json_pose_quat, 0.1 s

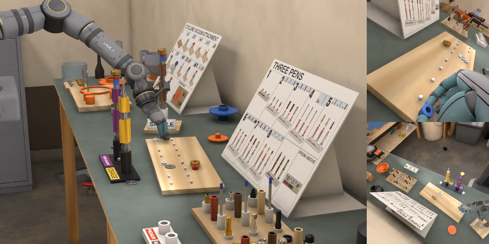R 580 -186 794, 30 -2 -95, -7 -100 0, 6, tips 14 25 91, 15 50 92, 6 37 62. Base. Camera 132 -1833 1339, 28 92 -28, 96 -29 -1
{"arm": {"position": [0.580, -0.186, 0.794], "rotation": [0.006, 0.988, -0.035, 0.150], "gripper": 0.006, "thumb": [0.014, 0.025, 0.091], "index": [0.015, 0.050, 0.092], "middle": [0.006, 0.037, 0.062]}, "base": [0.000, 0.000, 0.000]}

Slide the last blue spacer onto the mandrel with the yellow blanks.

{"arm": {"position": [0.581, -0.187, 0.794], "gripper": 0.003, "thumb": [0.014, 0.026, 0.091], "index": [0.016, 0.047, 0.091], "middle": [0.006, 0.037, 0.059]}}
